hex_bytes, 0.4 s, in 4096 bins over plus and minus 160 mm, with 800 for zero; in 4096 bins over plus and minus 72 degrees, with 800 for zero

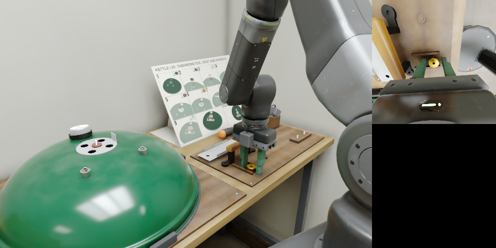R 179 395 677, 0 100 0, 67 0 -74, 41. Camera 410, -1 36 93, 100 2 0

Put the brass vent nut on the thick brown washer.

800800800800800800FDE
